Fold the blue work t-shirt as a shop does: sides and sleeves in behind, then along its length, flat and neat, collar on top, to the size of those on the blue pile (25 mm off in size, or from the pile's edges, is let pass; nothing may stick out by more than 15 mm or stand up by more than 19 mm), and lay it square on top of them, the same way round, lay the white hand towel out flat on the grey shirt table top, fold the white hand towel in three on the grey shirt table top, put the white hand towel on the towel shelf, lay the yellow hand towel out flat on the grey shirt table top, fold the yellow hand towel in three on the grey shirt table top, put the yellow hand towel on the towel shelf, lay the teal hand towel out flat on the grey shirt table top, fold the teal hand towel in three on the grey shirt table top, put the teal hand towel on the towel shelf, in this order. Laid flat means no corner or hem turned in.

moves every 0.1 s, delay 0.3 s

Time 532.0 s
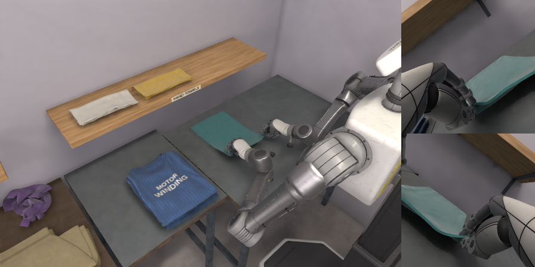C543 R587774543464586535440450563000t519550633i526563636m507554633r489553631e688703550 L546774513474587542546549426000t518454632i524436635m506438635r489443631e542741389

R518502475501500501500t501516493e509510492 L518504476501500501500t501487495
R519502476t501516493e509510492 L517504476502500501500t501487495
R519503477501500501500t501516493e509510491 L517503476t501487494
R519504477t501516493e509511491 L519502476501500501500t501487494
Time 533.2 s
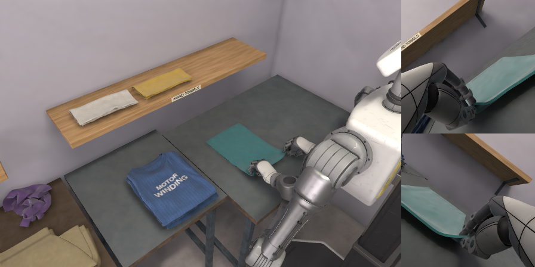C543 R610777515461584538442446561000t519550633i526563636m507554633r489553631e699716539 L568778485471584546544555429000t518454632i524436635m506438635r489443631e555743365

R510504486t501516493e504507492 L511505487t501487494
R509503488t501516493e503506494 L508504490t501487495
R506501491t501516493 L505503493501500501500t501487495
R504501494t501516493 L503502495t501487495
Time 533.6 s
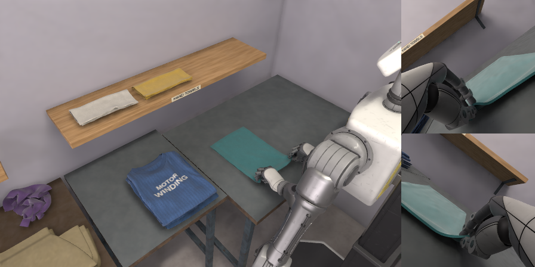C543 R615780508461584539442445560000t519550633i526563636m507554633r489553631e701720535 L574781477471583547544555429000t518454632i524436635m506438635r489443631e557742359

Rt501516493 L502501497500500500500t501487495
R501500498t501516493 Lt501487495
Rt501516493 Lt501487495
R500499499t501516493 Lt501487495
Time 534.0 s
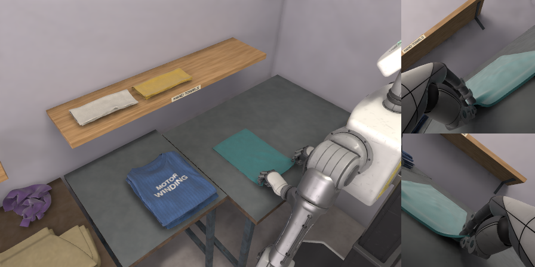C543 R617781505461584539442445560000t519550633i526563636m507554633r489553631e702721533 L576782475470583547544556430000t518454632i524436635m506438635r489443631e558742358

Rt501516493 Lt501487495
Rt501516493i497483494 Lt501487494
Rt501516493 Lt501487494
Rt501516493m499498500 Lt501487495
Rt501517493 Lt501487495
Rt501517492 Lt501486495
Rt501517492i496483493m500498499r500499500 Lt501487495
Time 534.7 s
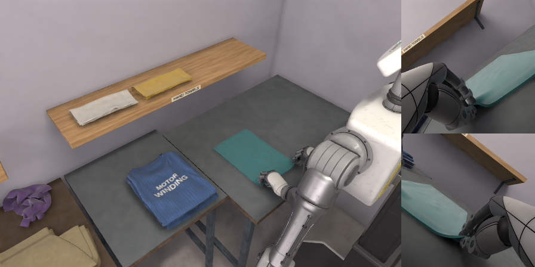C543 R617781505461584539442445561000t519550633i527563637m506553633r489553631e702721533 L576782475470583547544556430000t518454632i524436635m506438635r489443631e558742358

Rt501517492 Lt501487495
Rt501517492 Lt501487494
Rt501517492 Lt501487494
Rt501517492 Lt501487494
Rt501517492 Lt501486495
Rt501517492 Lt501486495
Rt501517492 Lt501486495
Rt501517492 Lt501487494
Rt501517492 Lt501487494
Rt501517492 Lt501487494
Rt501517492 Lt501486494
Rt501517492 Lt501486495
Rt501517492 Lt501486495
Rt501517492 Lt501486494
Rt501517492 Lt501487494
Rt501517492 Lt501487494
Rt501517492 Lt501486494
Rt501517492 Lt501486494
Rt501517492 Lt501486495
Rt501517492 Lt501486494
Rt501517492 Lt501486494
Rt501517492 Lt501486494
R500500498t501517492 Lt501486494
R498500497t501517492 L501500498t501486494
R497500498t501514493i496484494m501500500r500501500 L500499499t500488496i499512496m500506498
R497499500499500499500t500504497i497491496m501504501r500505500 L499498500498500499500t500497499i500507498m500503499r500497500
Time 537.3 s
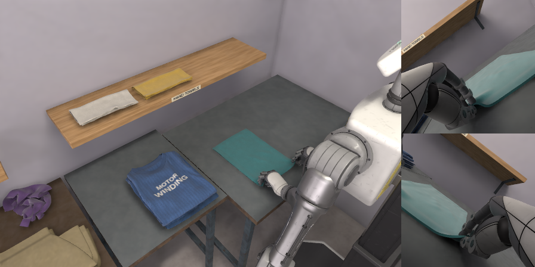C543 R617781505461584539442445561000t519550633i527563637m506552633r489552631e702721533 L576782475470583547544556430000t518453632i524436635m506438635r489443631e558742358

R498498501498500498500t499494501i498496498m500507502r500508500 L499497502497500498500t498508502i500500499m500498500r500492500
R499497501497500498500t498488502i499502499m500511502r500508500 L500497501497500498500t498512502i500497500m500495500r500491500
R500498499497500497500i499499499m500508502r500506500 L500497500497500498500i500498500m500497500r500495500
R500497498498500497500t498489502i499503500m500508502r500506500 L501497499497500498500t499508501i500495501m500495500r500495500
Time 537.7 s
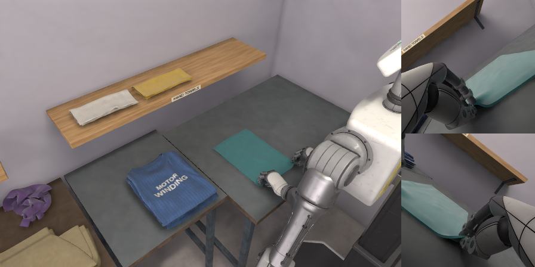C543 R616781504462584538442446561000t518549632i526562636m507554633r489555631e701721533 L576782475471584546545554429002t518455632i525436636m506437636r489441631e558742358

R501497496498500497500t499496500 L503498497497500498500i500498500m500498499r500498500
R503497495498500498500t499496500i499506500m500508501r500506500 L504498496497500498500t499507500i500495500m500495500r500495500
R505498494497500498500t500500499i500503499m500504500r500502500 L505497494497500498500t499505500i500498500m500498500r500498500
R506498493497500497500t499497500i500505500m500507500r500504500 L506498492497500498500t499508500i500495500m500496500r500495500
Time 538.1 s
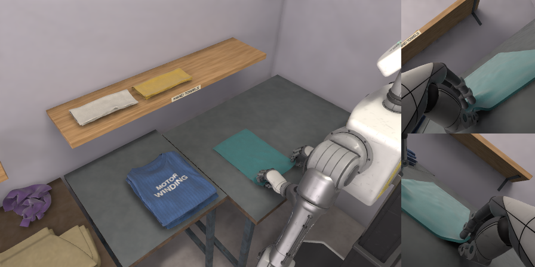C543 R616780504465587535440451563013t516535635i525564636m506565635r489564631e702720534 L576781475474587542546549426017t516465634i525433636m506432635r489432631e559743358

R505497493497500497500i500502500m500504500r500502500e500498502 L505496492497500498500t499505500i500497500m500498500r500497500
R503494495496500496500t499495500i500505500m500506500r500505500e499495505 L504492495495500497500t499505500i500495500m500495500r500495500
R501490498494500494500e499492507 L502488499493499496500t500501500i500497500m500497500r500497500
R500485500493500493500t499494500i500506500m500506500r500506500e500491509 L500486500492499495500t500503500i500495500m500495500r500495500
